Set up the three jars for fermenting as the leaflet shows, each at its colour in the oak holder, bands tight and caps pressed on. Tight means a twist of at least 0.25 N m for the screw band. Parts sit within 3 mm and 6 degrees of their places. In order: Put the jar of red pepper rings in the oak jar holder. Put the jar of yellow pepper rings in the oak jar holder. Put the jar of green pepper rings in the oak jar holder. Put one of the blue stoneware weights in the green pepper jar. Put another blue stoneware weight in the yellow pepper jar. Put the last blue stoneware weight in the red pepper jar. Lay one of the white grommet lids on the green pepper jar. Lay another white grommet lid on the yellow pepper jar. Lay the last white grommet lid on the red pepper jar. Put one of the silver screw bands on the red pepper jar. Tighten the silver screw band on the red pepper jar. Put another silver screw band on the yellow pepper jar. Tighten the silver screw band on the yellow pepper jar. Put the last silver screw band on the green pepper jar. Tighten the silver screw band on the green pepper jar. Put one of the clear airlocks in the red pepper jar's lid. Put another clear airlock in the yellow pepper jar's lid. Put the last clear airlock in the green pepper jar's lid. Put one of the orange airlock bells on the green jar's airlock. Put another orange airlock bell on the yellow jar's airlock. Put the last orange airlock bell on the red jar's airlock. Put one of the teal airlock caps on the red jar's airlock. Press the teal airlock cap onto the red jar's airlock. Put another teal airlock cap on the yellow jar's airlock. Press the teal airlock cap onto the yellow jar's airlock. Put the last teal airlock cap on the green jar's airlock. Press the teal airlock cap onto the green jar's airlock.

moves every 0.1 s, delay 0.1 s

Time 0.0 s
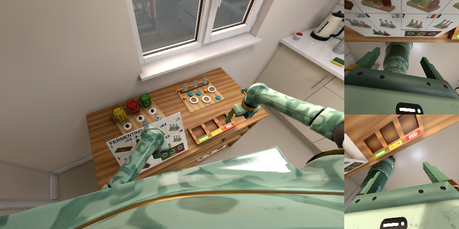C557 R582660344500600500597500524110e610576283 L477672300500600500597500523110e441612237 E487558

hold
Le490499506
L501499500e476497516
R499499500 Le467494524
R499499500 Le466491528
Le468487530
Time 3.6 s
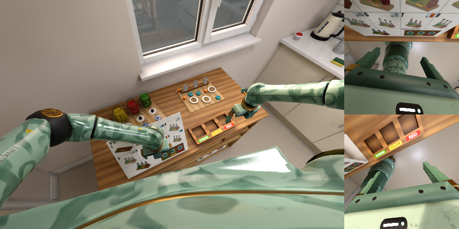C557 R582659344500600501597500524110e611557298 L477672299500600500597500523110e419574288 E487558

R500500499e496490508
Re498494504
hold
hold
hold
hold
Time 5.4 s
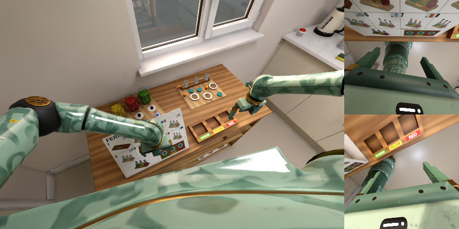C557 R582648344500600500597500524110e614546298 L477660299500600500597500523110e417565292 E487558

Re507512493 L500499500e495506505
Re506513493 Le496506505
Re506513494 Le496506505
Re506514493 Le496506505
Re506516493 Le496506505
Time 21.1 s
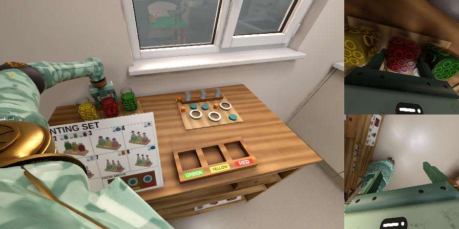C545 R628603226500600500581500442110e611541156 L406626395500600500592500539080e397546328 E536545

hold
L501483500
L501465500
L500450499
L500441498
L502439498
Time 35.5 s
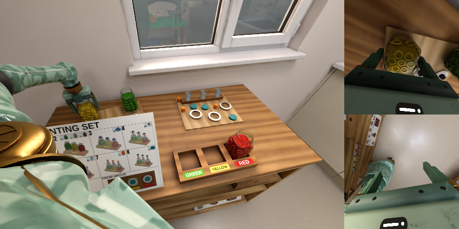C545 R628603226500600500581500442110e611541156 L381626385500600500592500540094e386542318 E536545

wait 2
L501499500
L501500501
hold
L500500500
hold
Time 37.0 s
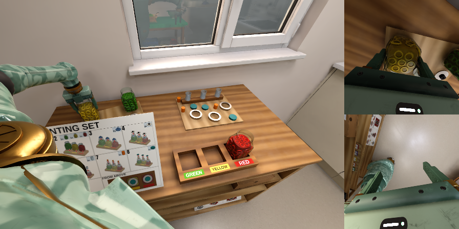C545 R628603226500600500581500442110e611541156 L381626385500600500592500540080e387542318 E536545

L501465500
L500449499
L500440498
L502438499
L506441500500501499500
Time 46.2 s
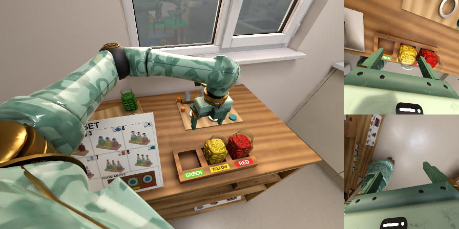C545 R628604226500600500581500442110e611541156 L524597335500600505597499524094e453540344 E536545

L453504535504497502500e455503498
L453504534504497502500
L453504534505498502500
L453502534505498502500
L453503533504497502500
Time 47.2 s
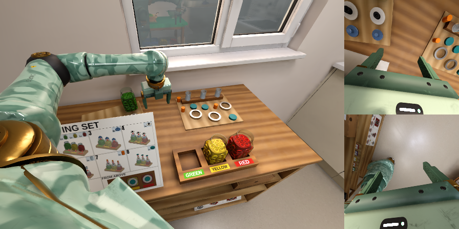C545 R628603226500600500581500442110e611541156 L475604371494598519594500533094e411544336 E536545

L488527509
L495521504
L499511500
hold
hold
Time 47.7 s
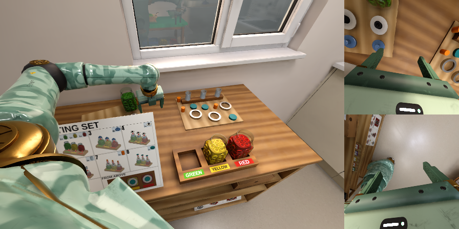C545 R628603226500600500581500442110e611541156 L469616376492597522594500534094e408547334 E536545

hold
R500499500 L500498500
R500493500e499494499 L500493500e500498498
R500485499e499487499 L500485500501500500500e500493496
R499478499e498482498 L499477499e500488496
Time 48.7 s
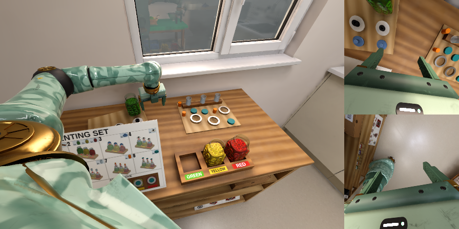C545 R630602229501600500581500442110e613544159 L471615380493597522594499534094e410553335 E536545

Le501498498
hold
hold
hold
hold
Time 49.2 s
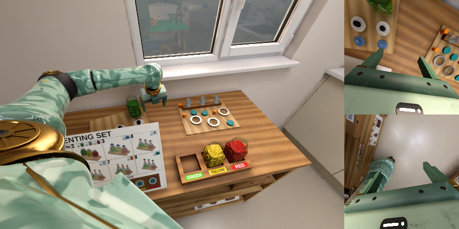C545 R631604230500600500581500442110e613545159 L472617380493597522594500534094e411555335 E536545

L487500508501499501500
L474501518502498501500
L464502525503498501500
L459502529503498501500
L457502530504498502500
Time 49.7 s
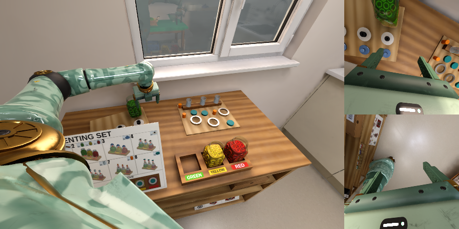C545 R631604230500600500581500442110e613545159 L460618388490596525593500536094e408554333 E536545

L458502530504498502500
L461501527504498501500
L466501524503498501500
L474501518502498501500
L482500513502499501500
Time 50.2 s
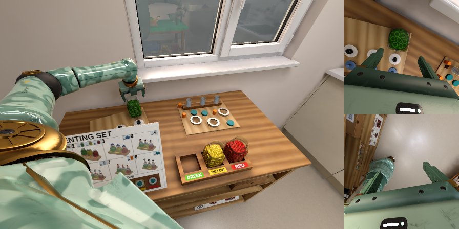C545 R631604230501600500581500442110e613545160 L440619403487595530592500539094e403553331 E536545

R500500500 L490500507
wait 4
L500499500
hold
hold
hold
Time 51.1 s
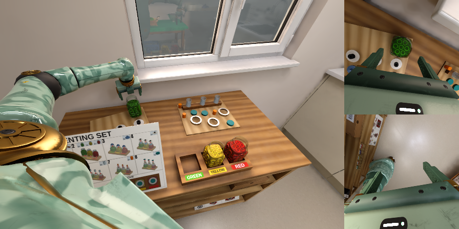C545 R631604230501600500581500442110e613545160 L436619406486594531592500540094e402553331 E536545

hold
L499512502
L497525504
L495533508
L495535511
L495532510
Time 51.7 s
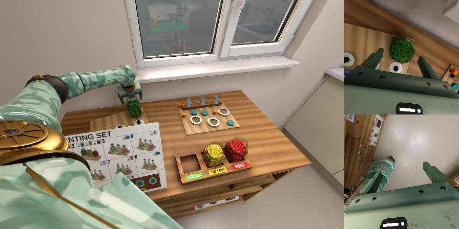C545 R631604230501600500581500442110e613545160 L435630408486594531592500540094e405556332 E536545

L496527509501500500500
L497521507
L498515505
L498507502
hold
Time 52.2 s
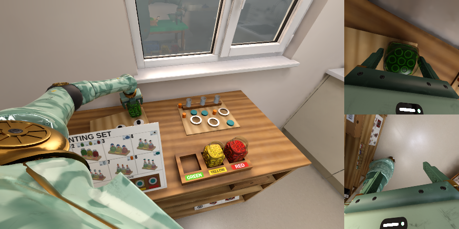C545 R631604230501600500581500442110e613545159 L434642412486594531592500540094e412564333 E536545

L499499500
hold
L500500500500500500472
hold
hold
hold
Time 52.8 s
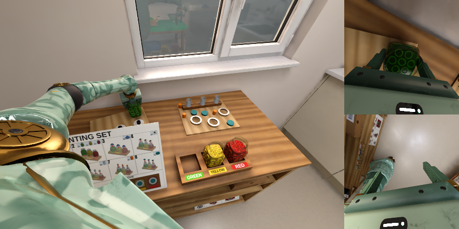C545 R631604230501600500581500442110e613545160 L433642412486594531592500539080e413564333 E536545

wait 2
L504486497
L509471494500501500500
L517460488500502500500
L524455482501503500500e485479498
L529455479501503500500e488479499
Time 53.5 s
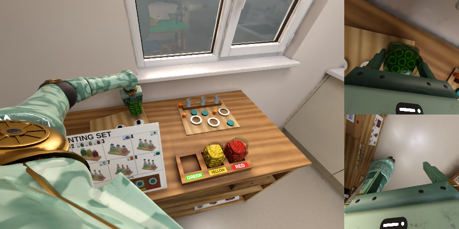C545 R631604230501600500581500442110e613545159 L437634409486594531592501538080e409560332 E536545

L531457478500503499500
L532459477500504499500
L531459478500504500500
L531459478501503500500
L531459478501503499500
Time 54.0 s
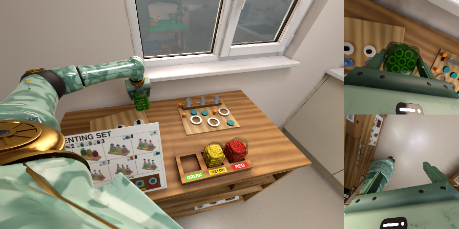C545 R631604230501600500581500442110e613545159 L453613398488594532595501532080e405552332 E536545

L528463480500503499500
L523468483500503500500
L518475487
L514480491501502500500
L508487495
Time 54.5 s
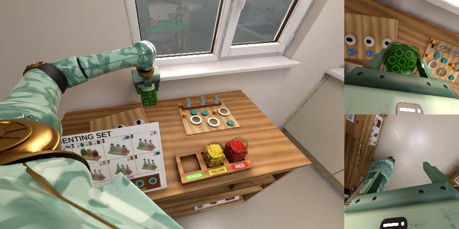C545 R631604230501600500581500442110e613545159 L466597388490594532596501528080e408549335 E536545

hold
hold
L500497499
B499500501
B494496510
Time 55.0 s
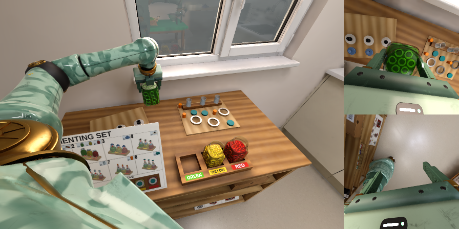C545 R631604230501600500581500442110e613545159 L468594387490594533596501527080e409548335 E536545

B484489527
B475482543
B469478553
B469478553
B474482545
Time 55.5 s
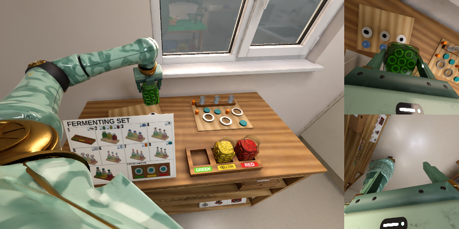C545 R631604230501600500581500442110e612545159 L468594387490594533596500527080e412548340 E536545

B483488529
hold
hold
hold
hold
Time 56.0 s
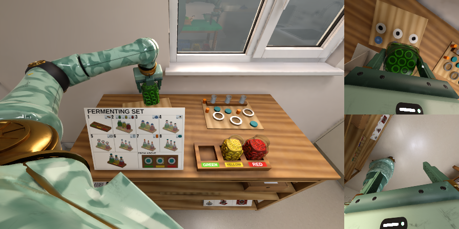C545 R631604230500600500581500442110e613545159 L468594387490594533596501527080e409548335 E536545

hold
hold
hold
hold
hold
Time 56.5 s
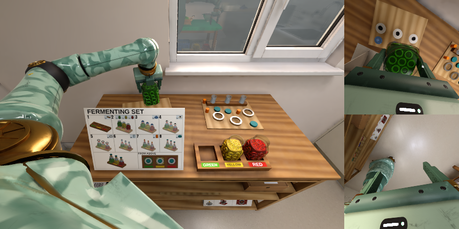C545 R631604230500600500581500442110e613545159 L468594387490594533596501527080e409548335 E536545

hold
L514500501500501500500
L530504505500502500500
L543507507500503500500
L548508508500503500500
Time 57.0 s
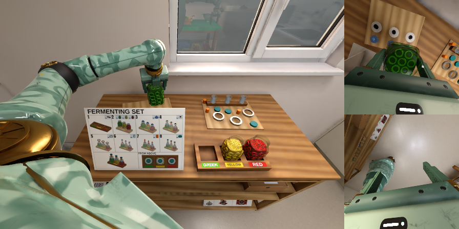C545 R631604230501600500581500442110e613545159 L476596389491594533597501525080e414550338 E536545

L551509506500503500500
L552509504501504499500
L553510501501504499500
L552511499500504500500
L552511494500504500500
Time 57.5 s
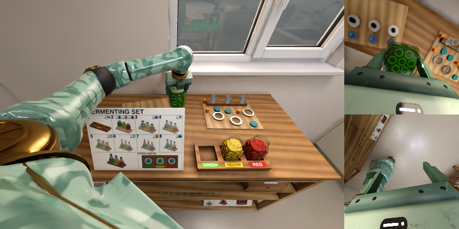C545 R631604230501600500581500442110e613545159 L503603392493594533598501519080e438555343 E536545

L551511489501504499500
L548512482501503499500
L544513476500503500500
L537514467500504500500
L530513459500504500500
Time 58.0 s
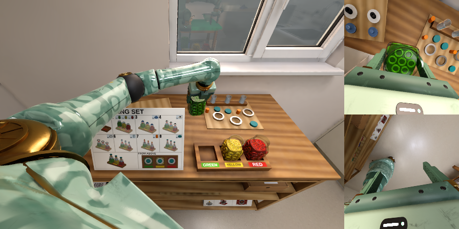C545 R631604230501600500581500442110e613545159 L528611384495594534599501513080e461560341 E536545

L519512452500504500500
L511510449500504500500
L507509447500503499500
L505510447499503500500
L504511448499504500500
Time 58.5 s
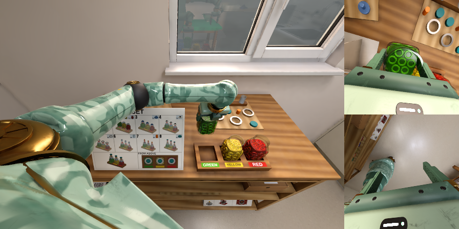C545 R631604230500600500581500442110e613545159 L536619358498594535600500507080e465566338 E536545

L504514450500504500500
L503518459
L502522470499502500500
L501520483
L500517493
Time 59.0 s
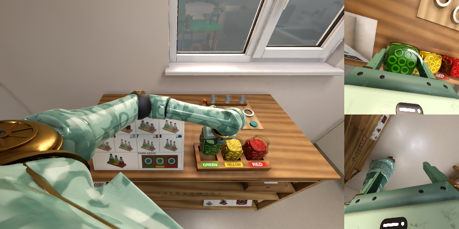C545 R631604230500600500581500442110e613545160 L538629337500594534600500501080e467572335 E536545

L500508498
L499501499
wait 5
L500498500
L500500501501500500500
L500502502
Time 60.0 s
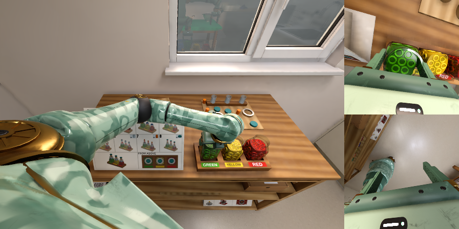C545 R631604230500600500581500442110e613545159 L538633337500594534600500501080e467575333 E536545

L500503501
L500503500
L500503499
L499503499
L499503499
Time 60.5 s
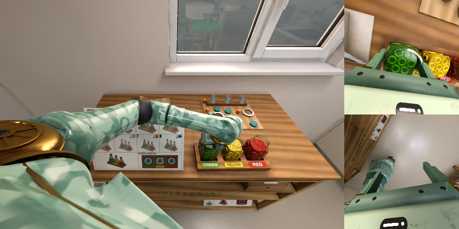C545 R631604230500600500581500442110e613545159 L539636337500594535600500501080e468576332 E536545

L499504500
L500503500
L500503500
L499503500
L499503500
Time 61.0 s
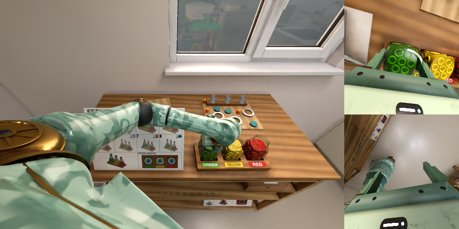C545 R631604230500600500581500442110e613545159 L539639337500594534600500501080e468578332 E536545

L499503500
L500503500
L500503500
L500501500
hold
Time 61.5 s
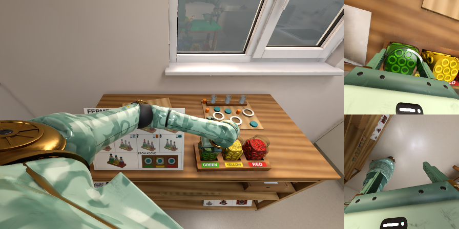C545 R631604230500600500581500442110e613545160 L538642338500594534600500501080e468579331 E536545

hold
L500498500500500500500
hold
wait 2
L500497499
hold
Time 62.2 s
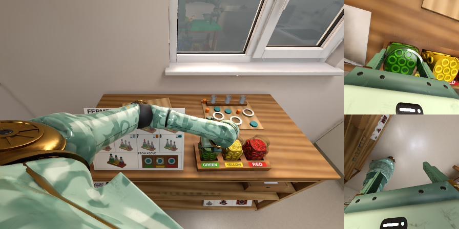C545 R631604230500600500581500442110e613545160 L538642337500594534600500501080e468579331 E536545

hold
hold
hold
L499500500500500500514
hold
L499500499
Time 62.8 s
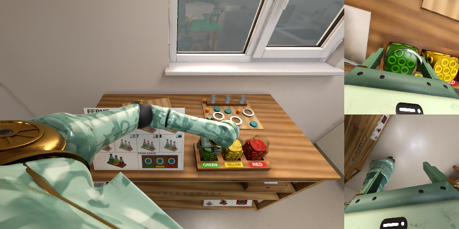C545 R631604230501600500581500442110e613545160 L539642338500594535600500501094e468579331 E536545

hold
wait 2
L500493500
L500479500
L499464500
L499452499
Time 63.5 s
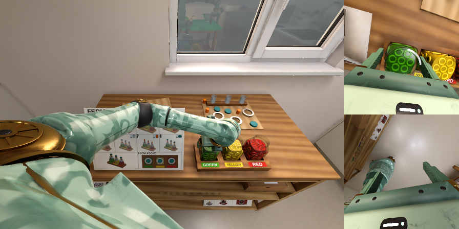C545 R631604230500600500581500442110e613545160 L539638337500594535600500501094e467577332 E536545

L500447500
L500450500
L499458499
L499467499
L500478500
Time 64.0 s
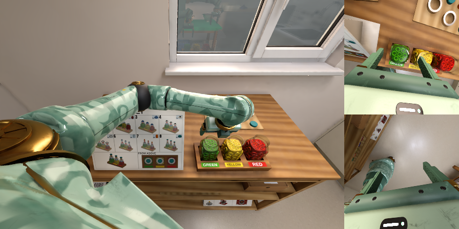C545 R631604230500600500581500442110e613545160 L538613337500594535600500501094e468564338 E536545

L500490500
hold
hold
hold
Le500494502
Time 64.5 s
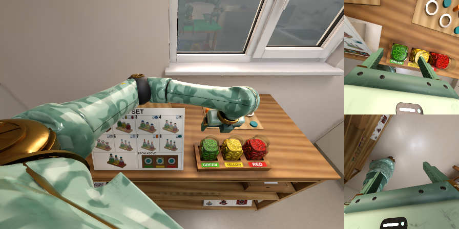C545 R631604230500600500581500442110e613545160 L538608337500594534600500501094e469560339 E536545

Le501479505
L500499500e501466507
Le504461505
L500499499e505461503
Le507461500
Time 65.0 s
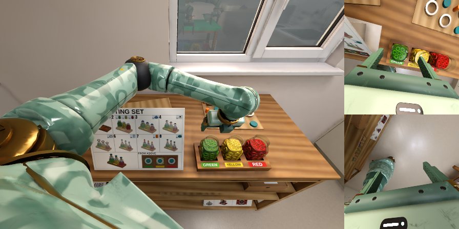C545 R631604230501600500581500442110e613545160 L539608338500594535600500501094e470548341 E536545

L500500499e509461497
Le510460494
Le512461491
Le509472493
hold
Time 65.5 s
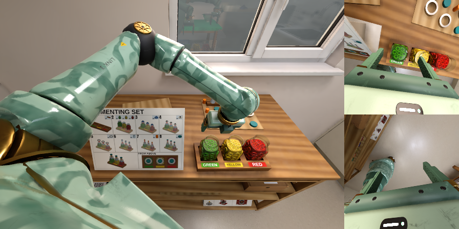C545 R631604230501600500581500442110e613545160 L539608338500594535600500501094e475528339 E536545

hold
hold
hold
hold
B503501499
B508502496
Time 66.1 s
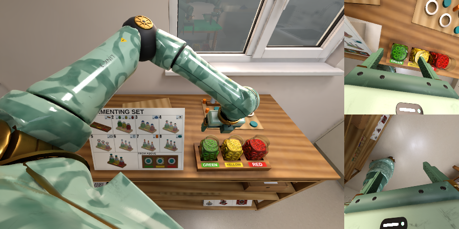C545 R631604230500600500581500442110e613545160 L539608338500594535600500501094e476525338 E536545

B514503493
B519504491
B523505490
B525505489
B525505488
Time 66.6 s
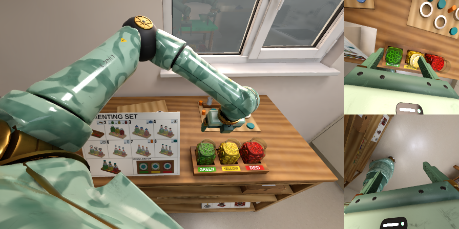C545 R631604230501600500581500442110e613545160 L539608338500594535600500501094e476525338 E536545

B524505489
B521505491
B516504493
L499499499 B510502495
hold
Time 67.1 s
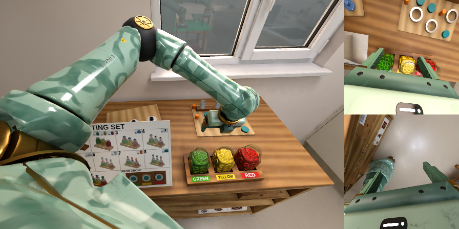C545 R631604230500600500581500442110e613545159 L538608337500594535600500501094e476525338 E536545

hold
hold
hold
hold
hold
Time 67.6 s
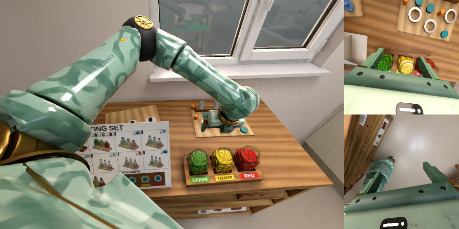C545 R631604230501600500581500442110e613545160 L539608338500594535600500501094e476525338 E536545

hold
L492493509499498500460
L484487521498496500460
L475489532498494500460
L470496538497492500468
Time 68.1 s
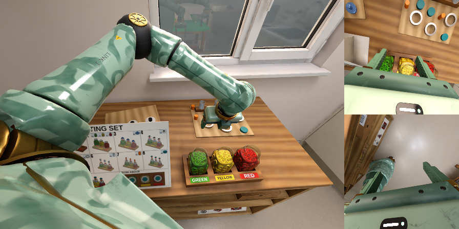C545 R631604230500600500581500442110e613545160 L535605342499594533600500504064e472523340 E536545

L467500541496492499500
L466501542496492499500
L463502539497491500500
L459503535497491500500
L455506529497491499500
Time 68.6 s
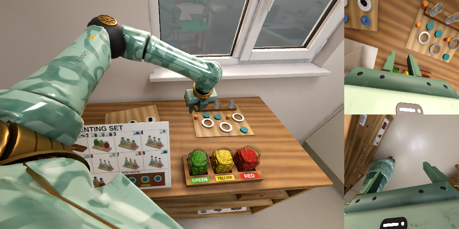C545 R631604230500600500581500442110e613545159 L518605363495596527598500519032e453526344 E536545

L452508523497491499500
L450510517497492499500
L449511513497492499500
L448513508497491499500
L448514503497491499500
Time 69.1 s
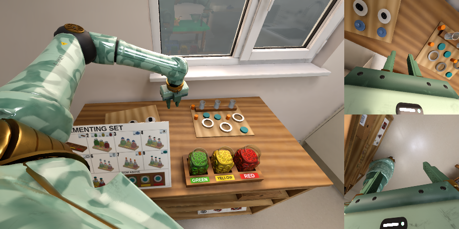C545 R631604230500600500581500442110e613545160 L492610375493598520594500534032e431530343 E536545

L448514500497491499500
L448514499497491499500
L448515498497491499500
L448516497496492498500
L448515497497492498500
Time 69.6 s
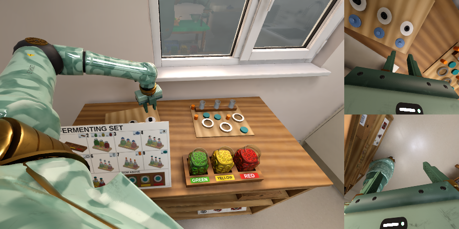C545 R631604230500600500581500442110e613545160 L464617375493599513587500549032e409536336 E536545

L448515498497491498500
L448515498497491499500
L448515498497491498500
L449515497497491498500
L450517495497492498500
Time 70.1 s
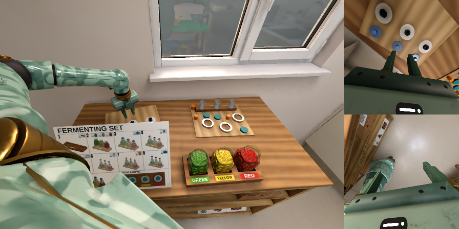C545 R631604230500600500581500442110e613545160 L436626374496600506578500563032e392541324 E536545

L453521490498492498500
L459524485498492498500
L472525479498492498500
L487524476499494499500
L496520478499497499500
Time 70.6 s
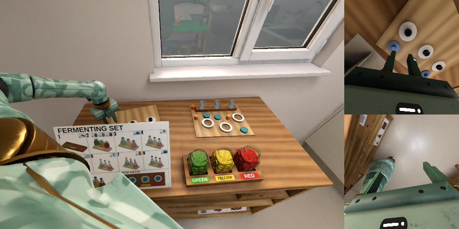C545 R631604230501600500581500442110e613545160 L414637368499600501568500574032e384543314 E536545

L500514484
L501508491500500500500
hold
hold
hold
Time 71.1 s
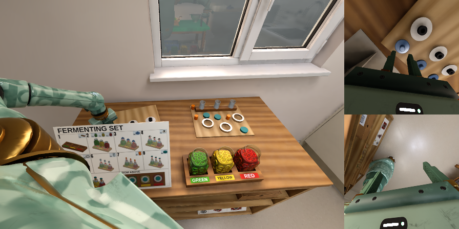C545 R631604230501600500581500442110e613545160 L413644360500600500566500575032e383543313 E536545

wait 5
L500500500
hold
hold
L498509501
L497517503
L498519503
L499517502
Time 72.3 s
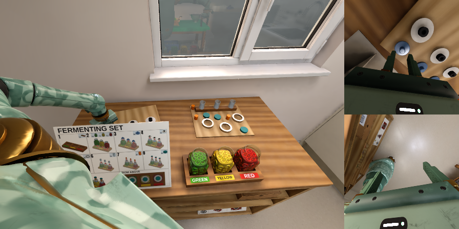C545 R631604230501600500581500442110e613545160 L413648361500600500566500575032e385544316 E536545

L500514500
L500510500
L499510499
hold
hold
